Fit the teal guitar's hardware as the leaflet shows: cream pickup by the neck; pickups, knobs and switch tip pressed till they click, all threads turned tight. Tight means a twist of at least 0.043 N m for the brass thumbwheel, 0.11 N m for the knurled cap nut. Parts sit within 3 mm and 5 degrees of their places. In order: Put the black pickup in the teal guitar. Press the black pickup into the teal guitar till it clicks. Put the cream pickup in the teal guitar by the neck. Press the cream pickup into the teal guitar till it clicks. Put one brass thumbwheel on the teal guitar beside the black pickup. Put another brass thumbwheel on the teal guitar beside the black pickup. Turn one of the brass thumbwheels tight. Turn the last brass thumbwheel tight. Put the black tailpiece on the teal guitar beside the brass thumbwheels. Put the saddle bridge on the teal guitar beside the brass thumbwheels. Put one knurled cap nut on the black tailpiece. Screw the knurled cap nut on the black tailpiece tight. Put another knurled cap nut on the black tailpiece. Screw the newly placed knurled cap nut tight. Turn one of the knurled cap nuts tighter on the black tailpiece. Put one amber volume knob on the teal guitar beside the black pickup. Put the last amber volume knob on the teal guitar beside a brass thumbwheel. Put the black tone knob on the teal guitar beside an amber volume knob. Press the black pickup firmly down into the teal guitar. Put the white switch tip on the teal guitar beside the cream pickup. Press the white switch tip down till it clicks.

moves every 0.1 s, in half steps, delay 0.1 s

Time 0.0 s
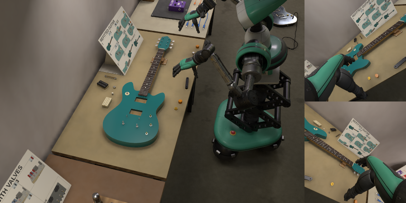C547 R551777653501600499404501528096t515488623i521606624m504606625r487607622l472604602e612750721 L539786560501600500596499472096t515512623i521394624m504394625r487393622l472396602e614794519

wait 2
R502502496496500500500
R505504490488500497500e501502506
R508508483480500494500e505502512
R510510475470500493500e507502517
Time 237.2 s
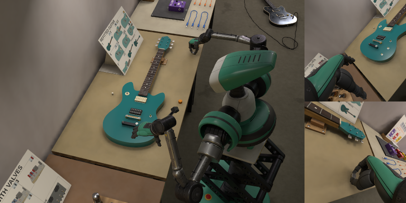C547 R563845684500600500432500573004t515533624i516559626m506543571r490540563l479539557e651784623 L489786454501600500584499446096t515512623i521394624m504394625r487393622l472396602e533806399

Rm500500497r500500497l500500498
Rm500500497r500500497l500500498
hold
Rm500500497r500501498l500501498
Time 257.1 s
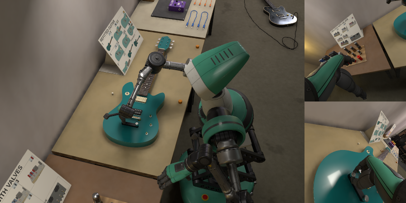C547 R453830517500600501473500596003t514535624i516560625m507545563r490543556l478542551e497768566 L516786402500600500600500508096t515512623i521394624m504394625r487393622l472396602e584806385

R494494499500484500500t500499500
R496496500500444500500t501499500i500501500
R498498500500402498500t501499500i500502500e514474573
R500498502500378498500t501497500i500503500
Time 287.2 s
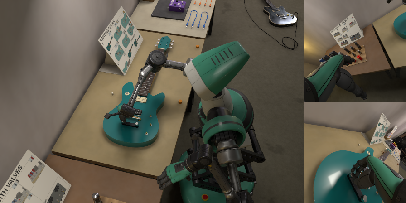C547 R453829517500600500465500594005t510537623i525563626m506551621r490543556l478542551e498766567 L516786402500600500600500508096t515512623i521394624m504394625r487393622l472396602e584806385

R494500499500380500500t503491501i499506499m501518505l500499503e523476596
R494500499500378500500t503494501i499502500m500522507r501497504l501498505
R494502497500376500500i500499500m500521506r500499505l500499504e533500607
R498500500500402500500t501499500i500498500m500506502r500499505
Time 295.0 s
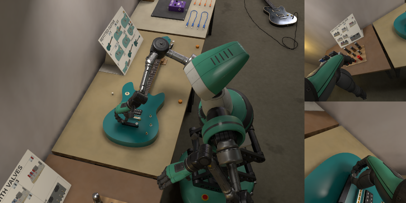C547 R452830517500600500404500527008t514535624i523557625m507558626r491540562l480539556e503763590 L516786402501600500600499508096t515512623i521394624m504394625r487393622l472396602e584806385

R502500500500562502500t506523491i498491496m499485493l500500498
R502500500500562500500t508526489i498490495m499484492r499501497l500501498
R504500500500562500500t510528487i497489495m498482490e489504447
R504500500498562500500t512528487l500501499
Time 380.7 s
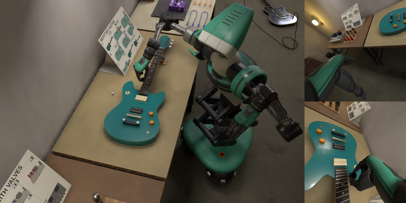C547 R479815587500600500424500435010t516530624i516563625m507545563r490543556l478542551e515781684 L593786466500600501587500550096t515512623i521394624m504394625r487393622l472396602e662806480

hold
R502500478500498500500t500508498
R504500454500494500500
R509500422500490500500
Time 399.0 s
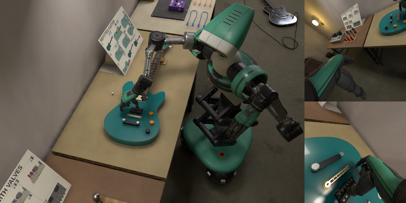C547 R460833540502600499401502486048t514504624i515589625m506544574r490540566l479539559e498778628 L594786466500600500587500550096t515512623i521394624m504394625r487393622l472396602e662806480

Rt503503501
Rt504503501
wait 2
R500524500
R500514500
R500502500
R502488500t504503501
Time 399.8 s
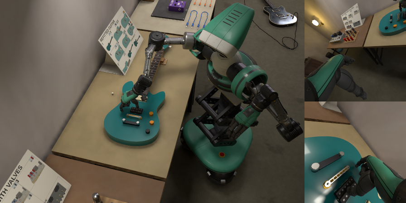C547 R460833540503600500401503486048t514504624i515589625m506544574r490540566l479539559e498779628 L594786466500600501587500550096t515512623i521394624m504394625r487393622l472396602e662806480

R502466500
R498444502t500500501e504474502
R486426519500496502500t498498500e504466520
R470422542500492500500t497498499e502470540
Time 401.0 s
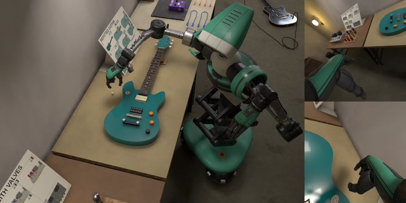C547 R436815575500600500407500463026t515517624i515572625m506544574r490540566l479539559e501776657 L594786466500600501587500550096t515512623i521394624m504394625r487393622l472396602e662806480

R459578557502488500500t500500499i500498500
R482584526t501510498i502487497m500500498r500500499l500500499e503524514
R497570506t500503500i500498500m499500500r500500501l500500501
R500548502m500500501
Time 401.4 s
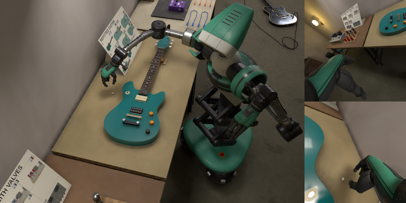C547 R427829587500600500410501456015t515524624i516565625m506544574r490540565l479539559e502782663 L593786466500600501587500550096t515512623i521394624m504394625r487393622l472396602e662806480

R502526500t500501500i500501500m500500501r500500501l501500500
R502514500t500511497i501489496m500500497r500500497l500500497
Rt500501500i500499500m500500499r499500500l500500499
Rt500504500i500498500m500500499r500500499l500500499
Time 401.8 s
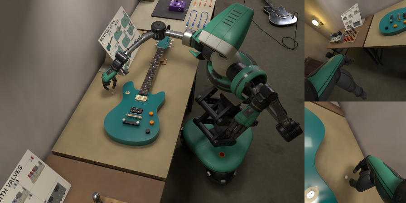C547 R427835588500600500410500456007t516530623i516560624m506544573r490540565l479539559e502784664 L593786466500600501587500550096t515512623i521394624m504394625r487393622l472396602e662806480

Rt500494502i499508503m500500502r500500501l500500502
Rr500500501
Ri499505501
R502502498
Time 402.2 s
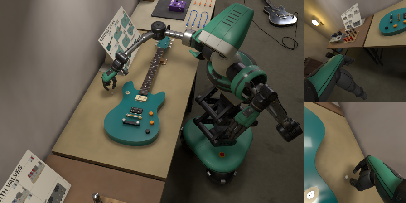C547 R427836587500600500410500456011t515528624i516565626m506543574r490540566l478539560e502784664 L593786466500600501587500550096t515512623i521394624m504394625r487393622l472396602e662806480

R505510494
R507522493
R509532493
R507538495
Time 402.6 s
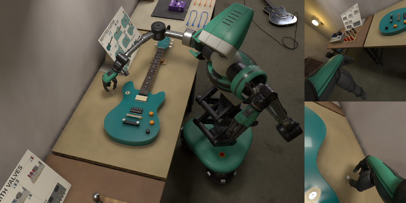C547 R428838586500600500410500456013t515527624i515566625m506544574r490540566l478539560e502785663 L593786466500600501587500550096t515512623i521394624m504394625r487393622l472396602e662806480

R504538498
R500530500
R500522500
R500512500
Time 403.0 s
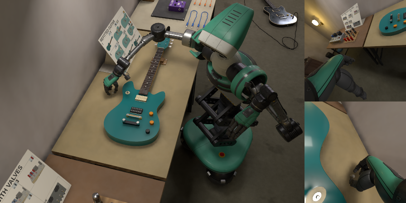C547 R428845586500600500410500456013t515527624i515566625m506544574r490540566l478539560e502787663 L593786466500600501587499550096t515512623i521394624m504394625r487393622l472396602e662806480

R502510500
Ri500502500
hold
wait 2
R502500502t500499500
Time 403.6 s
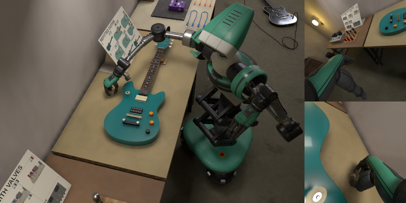C547 R428845586500600500410500456012t515528624i515566625m506544574r490540566l478539560e502788663 L594786466500600501587500550096t515512623i521394624m504394625r487393622l472396602e662806480

R504494502
R504492500
hold
hold
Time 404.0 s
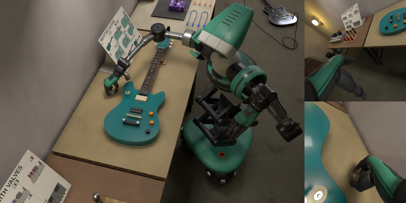C547 R429845586500600500410500456014t515527624i515567625m506544574r490540566l478539560e502787664 L593786466500600501587499550096t515512623i521394624m504394625r487393622l472396602e662806480

Ri500499500
Rt500501500
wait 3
Rt500502500i500498500
Rt500504500i500496500
Rt500504500i500496500
Rt500504500i500496500
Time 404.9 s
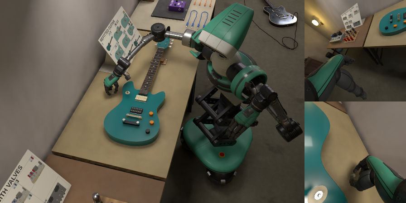C547 R429844586500600500410500456009t515530624i515563625m506544574r490540566l478539560e502787664 L593786466500600501587499550096t515512623i521394624m504394625r487393622l472396602e662806480

Rt500504500i500496500
Rt500504500i501496500
Rt500504500i501495500
Rt499500500i500498500
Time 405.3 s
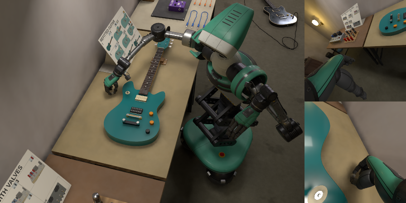C547 R429844586500600500410500456002t515534624i516559626m506544574r490540566l478539560e502787664 L593786466500600501587499550096t515512623i521394624m504394625r487393622l472396602e662806480

Rt500504499i500496499m500500499r500500499l501500499
Rt501507497i501493497m500500497r500500497l501500497
Ri501494498
Rt501508498i501493498m500500497r500500497l500500497
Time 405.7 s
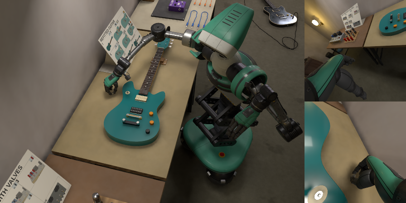C547 R429844586500600500410500456001t515535624i516558625m506544572r490540564l479539558e502787664 L593786466500600501587499550096t515512623i521394624m504394625r487393622l472396602e662806480

Rm500500497r500500497
Rm500500497r500500497l500500498
Rm500500497r500500497l501501498
hold
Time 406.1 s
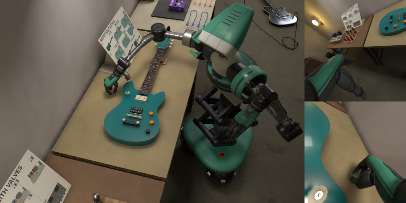C547 R429844586500600500410500456000t515536624i516558626m506544568r490540560l479540555e502787664 L593786466500600501587499550096t515512623i521394624m504394625r487393622l472396602e662806480

R500488500m500500497r500501498l500501498
R500466500e502484502
R500434500e502472502
R500408500m500501498r500501499l500501499
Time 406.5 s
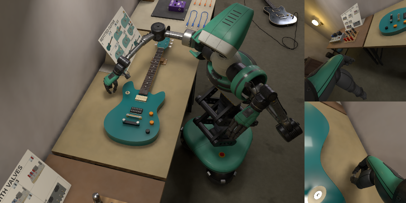C547 R429840586500600500410500456000t515536624i516558626m506544566r490540558l478541553e502786664 L593786466500600501587499550096t515512623i521394624m504394625r487393622l472396602e662806480

R514394497
R535390491500496500500
R566412482500494500500r499501499
R597448475500492498500
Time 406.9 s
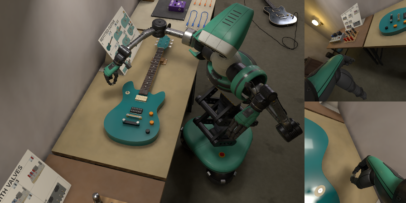C547 R433820585499600500411499455001t515536624i516558626m507545564r490541558l478542552e503780665 L593786466500600501587499550096t515512623i521394624m504394625r487393622l472396602e662806480

R605488473500492498500e514492527
R592520476500492498500e512496523
R564538484500494498500e507506515
R531540491
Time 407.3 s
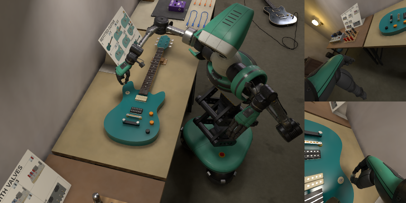C547 R452818580499600500413500450001t515536624i516558626m507545564r490542557l478542552e506778670 L594786466500600501587499550096t515512623i521394624m504394625r487393622l472396602e662806480

R510532497
R500520500
R500508500
hold
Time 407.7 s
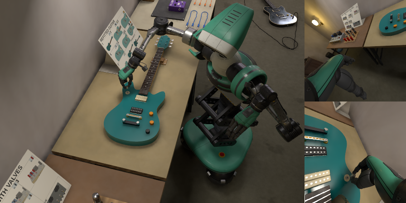C547 R454824579500600500414500450001t515536624i516558626m507545564r490542557l478542552e506780671 L593786466500600501587499550096t515512623i521394624m504394625r487393622l472396602e662806480

hold
R500504500
R500510500
R500516500
R500518498
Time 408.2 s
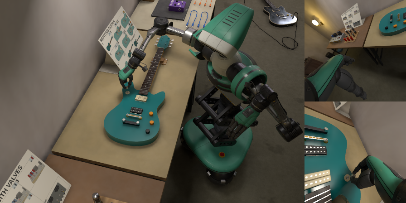C547 R454825579500600500414500449001t515536624i516558626m507545564r490542557l478542552e506780671 L593786466500600501587499550096t515512623i521394624m504394625r487393622l472396602e662806480

R500520500
R500518500
R500514500
R500510500
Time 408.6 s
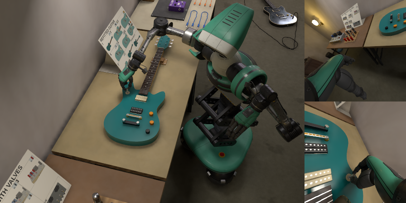C547 R454829579500600500414500449001t515536624i516558626m507545564r490542557l478542552e506782671 L593786466500600501587499550096t515512623i521394624m504394625r487393622l472396602e662806480

hold
R500502500
hold
hold
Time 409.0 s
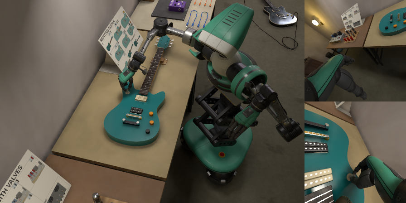C547 R454830579500600500414500450001t515536624i516558626m507545564r490542557l478542552e506782671 L593786466500600501587499550096t515512623i521394624m504394625r487393622l472396602e662806480

hold
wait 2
R500496500
R500494502
R500498502
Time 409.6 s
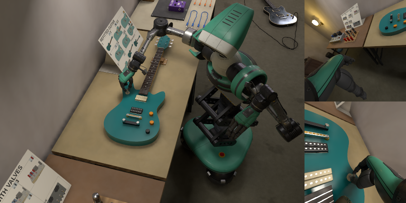C547 R454830579500600500414500449001t515536624i516558626m507545564r490542557l478542552e506782671 L593786466500600501587499550096t515512623i521394624m504394625r487393622l472396602e662806480

hold
R502504500
R502502498
hold
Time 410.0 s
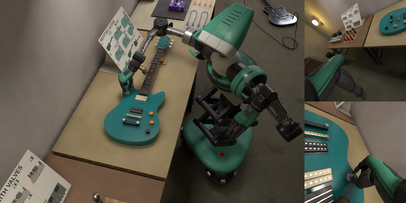C547 R454830579500600500414500450001t515536624i516558626m507545564r490542557l478542552e506782671 L593786466500600501587499550096t515512623i521394624m504394625r487393622l472396602e662806480

R500500498
R498500500
hold
R498500502
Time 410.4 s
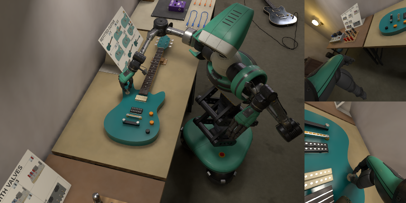C547 R454830579500600500414500450001t515536624i516558626m507545564r490542557l478542552e506782671 L593786466500600501587500550096t515512623i521394624m504394625r487393622l472396602e662806480

hold
R500502504
hold
R502502502
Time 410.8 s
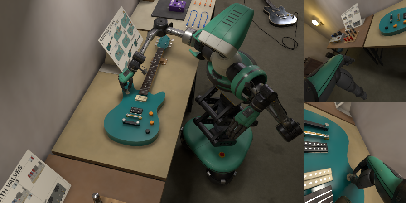C547 R454830579500600500414500449001t515536624i516558626m507545564r490542557l478542552e506782671 L593786466500600501587499550096t515512623i521394624m504394625r487393622l472396602e662806480

hold
R502502498
hold
hold
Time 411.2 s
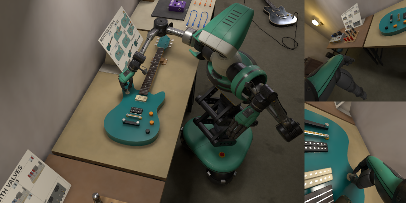C547 R454830579500600500414500450001t515536624i516558626m507545564r490542557l478542552e506782671 L593786466500600501587500550096t515512623i521394624m504394625r487393622l472396602e662806480

R500502500
hold
hold
hold
